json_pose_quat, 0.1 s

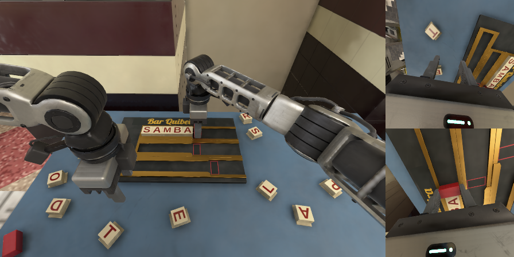R 536 -17 40, 0 0 -100, -100 1 0, 45. L 298 144 122, 0 0 -100, 100 -1 0, 48. Base. Head 0 46. Camera 121 0 468, 70 0 -72, 0 -100 0
{"right": {"position": [0.536, -0.017, 0.040], "rotation": [0.002, 0.703, -0.712, 0.000], "gripper": 0.045}, "left": {"position": [0.298, 0.144, 0.122], "rotation": [0.002, 0.711, 0.703, 0.000], "gripper": 0.048}, "base": [0.000, 0.000, 0.000], "head": [0.000, 0.801]}

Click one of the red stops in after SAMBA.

{"right": {"position": [0.536, -0.016, 0.035], "gripper": 0.034}}
